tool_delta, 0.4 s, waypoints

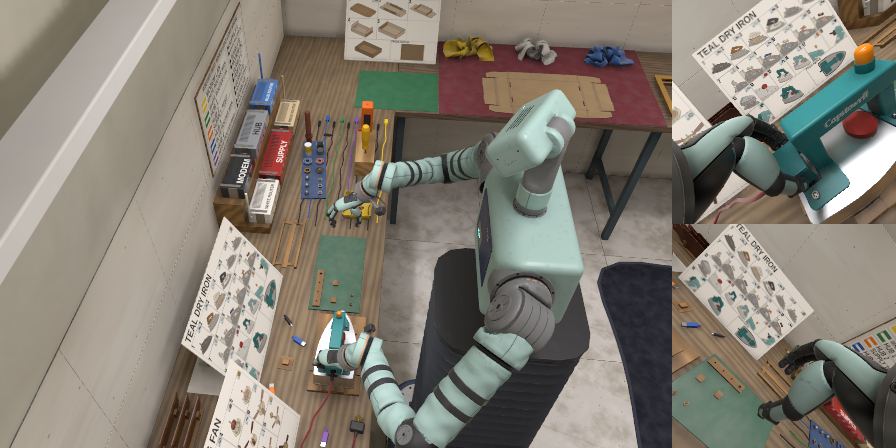R 10 1218 1113, 0 100 0, -100 0 9, 52, tips 13 7 105, 20 72 105, 5 72 106. L -30 1389 764, 5 98 21, 99 -2 -13, 38, tips 13 -10 105, 20 -60 105, 5 -60 105. Base. Camera 1487, -1 74 67, 100 1 0

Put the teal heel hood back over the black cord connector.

R500500500t500500500i500500500m500500500 L498500508500500500485t501479497i499510498m500510497 B500500500
